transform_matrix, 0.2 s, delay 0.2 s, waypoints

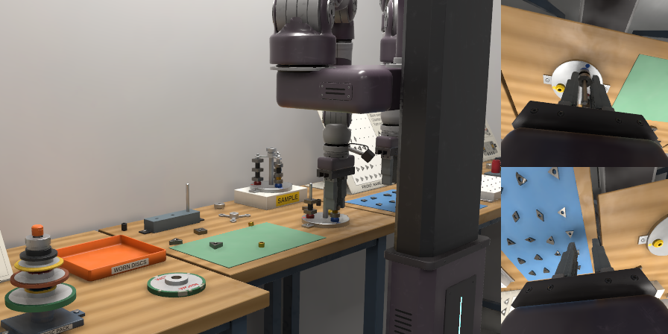R 204 -361 90, 0 0 -100, 0 100 0, 30. L 214 -127 58, 0 -1 -100, 0 100 -1, 24. Base. Camera -811 1201 446, 70 -70 -17, -71 -71 0
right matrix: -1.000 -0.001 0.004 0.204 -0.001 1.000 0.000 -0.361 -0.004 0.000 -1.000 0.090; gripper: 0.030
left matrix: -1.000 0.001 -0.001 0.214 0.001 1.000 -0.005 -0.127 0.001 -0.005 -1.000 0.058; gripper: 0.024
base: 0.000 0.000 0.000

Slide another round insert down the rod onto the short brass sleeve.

right matrix: -1.000 -0.009 0.006 0.205 -0.009 1.000 0.005 -0.361 -0.006 0.005 -1.000 0.090
left matrix: -1.000 0.001 0.006 0.214 0.001 1.000 -0.003 -0.127 -0.006 -0.003 -1.000 0.058; gripper: 0.034
